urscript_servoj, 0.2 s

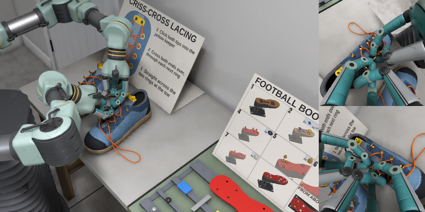R joints 107 17 -103 126 -153 86 55, 495 42 103, 63 30 -71, -52 -53 -68, 16, tips 0 24 115, 11 6 146, -10 6 146. L joints 98 31 -91 87 -85 90 -127, 509 56 108, -17 -48 -86, -87 -34 36, 10, tips 0 -28 100, 4 -2 144, -6 -2 145. Torso joints 203. Base. Camera 533 -887 1000, 10 71 -70, 99 -14 0
servoj([1.8594, 0.2966, -1.7978, 2.1942, -2.6740, 1.5041, 0.9536]) # right
rq_move(226) # right
set_thumb([0.000, 0.024, 0.115]) # right
set_index([0.011, 0.006, 0.146]) # right
set_middle([-0.010, 0.006, 0.146]) # right
servoj([1.7132, 0.5488, -1.5934, 1.5199, -1.4774, 1.5655, -2.2249]) # left
rq_move(237) # left
set_thumb([0.000, -0.028, 0.100]) # left
set_index([0.004, -0.002, 0.144]) # left
set_middle([-0.006, -0.002, 0.145]) # left
set_torso([0.203])
set_base([0.000, 0.000, 0.0000])

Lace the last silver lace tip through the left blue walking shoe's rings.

servoj([1.8643, 0.3021, -1.7955, 2.2059, -2.6722, 1.5088, 0.9560]) # right
rq_move(222) # right
set_index([0.012, 0.007, 0.147]) # right
set_middle([-0.012, 0.008, 0.148]) # right
servoj([1.7131, 0.5485, -1.5934, 1.5189, -1.4772, 1.5658, -2.2256]) # left
rq_move(218) # left
set_index([-0.014, 0.000, 0.133]) # left
set_middle([0.013, -0.001, 0.135]) # left
set_base([0.000, 0.000, -0.0002])
